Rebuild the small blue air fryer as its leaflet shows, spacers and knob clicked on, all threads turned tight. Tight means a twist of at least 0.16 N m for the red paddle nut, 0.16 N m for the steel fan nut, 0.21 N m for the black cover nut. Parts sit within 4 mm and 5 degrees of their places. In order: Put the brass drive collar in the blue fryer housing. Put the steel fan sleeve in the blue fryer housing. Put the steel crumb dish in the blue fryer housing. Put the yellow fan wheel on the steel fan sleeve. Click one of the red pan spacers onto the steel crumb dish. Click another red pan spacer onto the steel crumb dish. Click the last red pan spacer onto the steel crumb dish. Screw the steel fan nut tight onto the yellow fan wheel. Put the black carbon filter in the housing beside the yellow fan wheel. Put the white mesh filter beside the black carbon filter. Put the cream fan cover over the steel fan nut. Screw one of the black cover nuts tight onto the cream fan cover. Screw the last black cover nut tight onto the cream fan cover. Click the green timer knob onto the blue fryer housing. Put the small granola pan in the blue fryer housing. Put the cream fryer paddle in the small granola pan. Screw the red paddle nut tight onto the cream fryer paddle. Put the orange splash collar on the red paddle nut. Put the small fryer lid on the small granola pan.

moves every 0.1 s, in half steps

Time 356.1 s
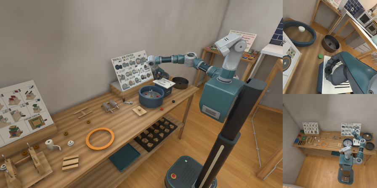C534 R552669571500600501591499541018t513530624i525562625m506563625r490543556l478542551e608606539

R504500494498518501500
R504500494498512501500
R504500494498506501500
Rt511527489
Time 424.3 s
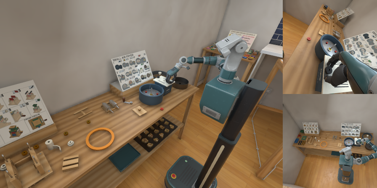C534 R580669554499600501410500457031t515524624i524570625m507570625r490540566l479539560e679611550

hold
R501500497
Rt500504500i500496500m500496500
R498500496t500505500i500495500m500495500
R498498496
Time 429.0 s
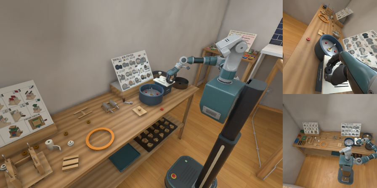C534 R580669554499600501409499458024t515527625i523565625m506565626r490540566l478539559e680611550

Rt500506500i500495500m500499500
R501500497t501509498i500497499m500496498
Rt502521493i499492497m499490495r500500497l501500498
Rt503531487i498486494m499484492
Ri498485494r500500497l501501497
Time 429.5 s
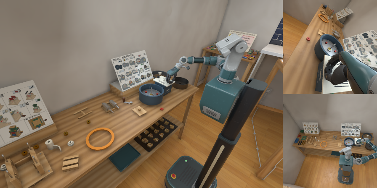C534 R580669555499600501409499458019t514530624i524564625m506563625r490540564l479539558e680611550

Rt504530488i497484495m500483493r500500497l501500497
Rt505530488i497484495r500500497
Rr500500497l500500498
R501498497500518500500r500500497l500500498
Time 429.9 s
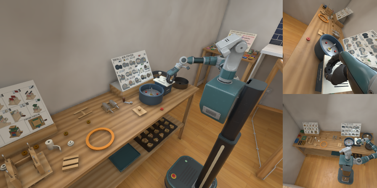C534 R580669555499600501409499458019t514530624i523564625m507563625r490540561l479539555e680611550

R501498497500538500500e517486493
R501498497500552500500r500501497l500501498
R501498497498556501500
R500498500498556501500t510531487m498482491l500501498
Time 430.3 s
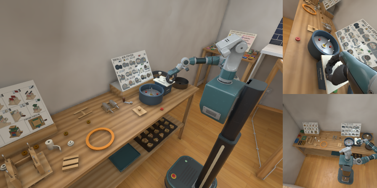C534 R580669554499600500401499489019t510530624i524562625m508565626r490540558l478540553e684609549

R500498500500554500500
R499498503500538500500t511531487i498488495m497480490r500501499l500501499
R500498504500518500500
hold
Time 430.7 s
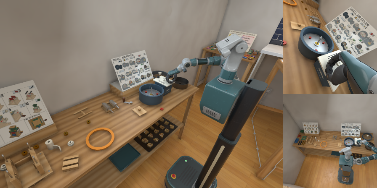C534 R580669554499600500401499515018t511530624i524560624m508565626r490541556l478541551e685608548

Rt512531487r500502499
R499500498500500500500
hold
hold
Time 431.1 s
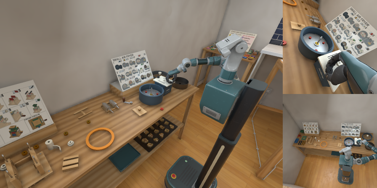C534 R580669554499600500401499515018t514530624i524560624m507565626r490543556l478542551e685608548

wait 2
Rt507521493i498493498m498486495
Rt502505499i500498500m500497499
Rt500499500i500501500m500501500
Rt500499500i500501500m501501500
Rt500499500i500502500m500502500
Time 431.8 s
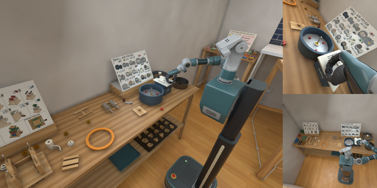C534 R579669554499600500401499515023t514528625i524563625m507567626r490543556l478542551e685608548

Rt500498500i500502500m500502500
Rt501494500i500506500m500505500r500499502l500499501
Ri499508500m499504499r500497503l500500503
R500498496t501497500i499507500m499504499r500498506l500499503
Rt501500500i499502501m499501500r500499504l501498506
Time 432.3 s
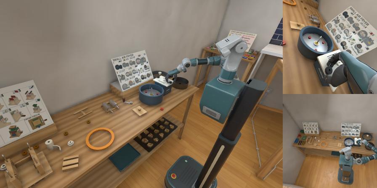C534 R580669554499600500401499515034t515522625i524570625m507571625r490540559l478541553e685608548

R500494496m500499500r500500503
R500484496m500498500r500500502l500500503
R500474496t500501500i500499500r500500502l500500502
R499464498r500500502
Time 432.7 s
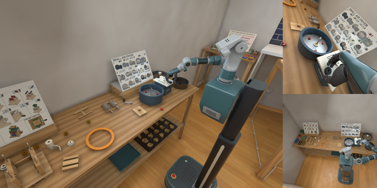C534 R580666554499600500401499515032t515523625i523570626m506570625r490540563l478540558e686608548

R501464497r500500502
R501476497r500500502
Rr500500502
hold
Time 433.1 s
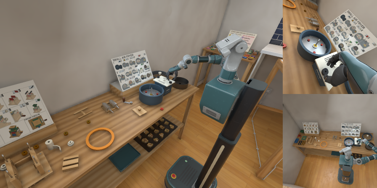C534 R580661554499600500401499515031t515524625i523570626m506570625r490540565l478539559e686607548

R498500496
R499498503t500497500i500504500m500503500
R498498522498504501500t500492500i500508500m500508500
R497496546496510502500
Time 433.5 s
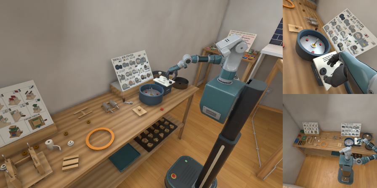C534 R579661557499600499401499517041t515519625i523575626m506575625r490540566l478539559e686607548

R497498572492516501500
R495498588490522502500
R495500595486528503500e477494507
R496504592487532505500e475496508
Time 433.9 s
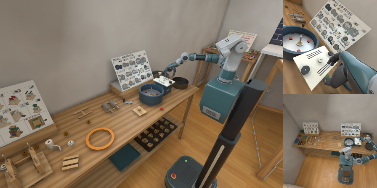C534 R578661576496599490406500534047t515516625i523577626m506578625r490540566l478539559e682607549

R497514590487532505500
R498532581488532507500
R498558565488532507500
R498580544488530507500
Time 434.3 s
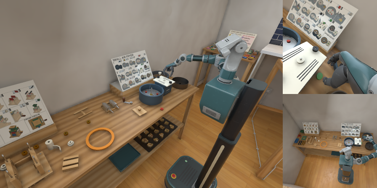C534 R578671592489598482416501555047t515516625i523577626m506578625r490540566l478539559e677609551

R500594522490526508500
R502594504494520507500e487530505
R503582497497512503500e488522503
R500566496
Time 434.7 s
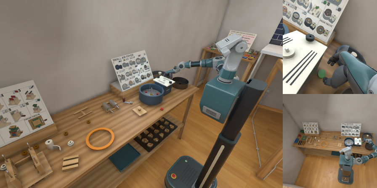C534 R578689594483596479424500564047t515516625i523577626m506578625r490540566l478539559e674615552

R498550496
R498532496
R500514496
hold
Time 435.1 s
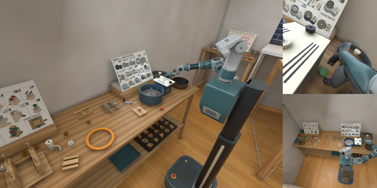C534 R578695594483596479424500564047t515516625i523577626m506578625r490540566l478539559e673618552

hold
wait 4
R498496496
hold
hold
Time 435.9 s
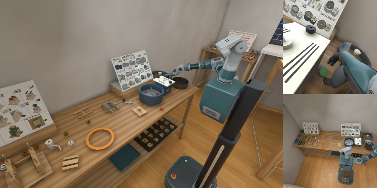C534 R577695593483596479424500564047t515516625i523577626m506578625r490540566l478539559e673618552

R500498496
hold
R497510488
R493524477502502499500
R493532477
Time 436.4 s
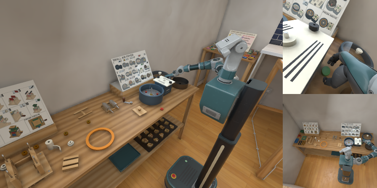C534 R577698591483596480424500565047t515516625i523577626m506578625r490540566l478539559e672618552

R495530487
R498522494
hold
R500500496
hold
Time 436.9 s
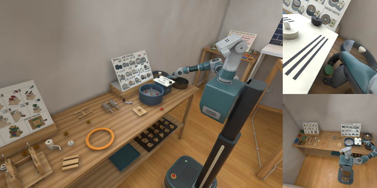C534 R576702590483596480424500565047t515516625i523577626m506578625r490540566l478539559e671620552

Rt500503500i500498500m500499501
Rt500507500i500494500m500495501
Rm500495500
Rt500505500i500494500m500494500
R500502496500500500500t500504500i500494500m500494500
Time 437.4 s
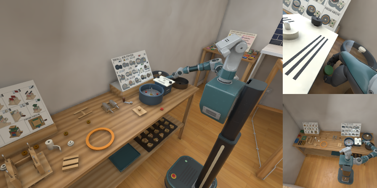C534 R576702591483597480424500565036t515522625i523572626m507574625r490540566l478539559e671620552

R500500496t500504500i500494500m500495500
Rt500499500i500498500m500495500
Rt500499500m500494500
hold
